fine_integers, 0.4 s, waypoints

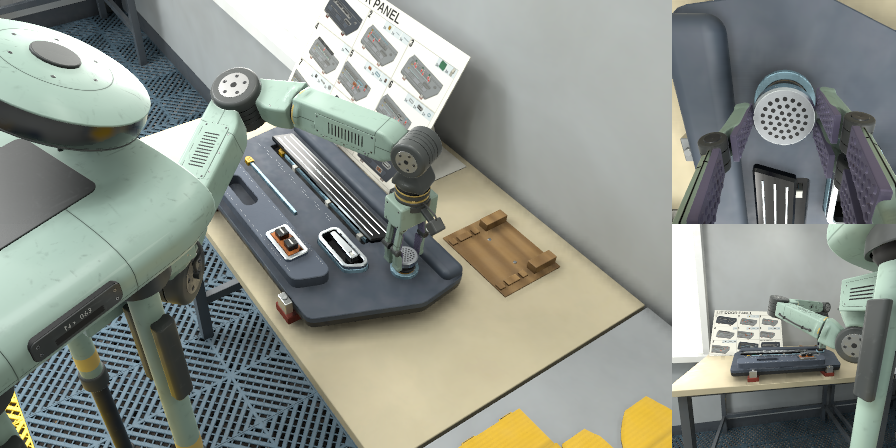R 608 -241 922, 0 0 -100, -95 32 0, 48. Base. Camera -223 -718 1903, 57 45 -69, 62 -79 0
60801,-24101,92221,-18284,25542,-10,4825,0,0,0

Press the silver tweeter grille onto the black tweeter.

60775,-24146,91640,-18272,25563,-51,3870,-1,-3,-1
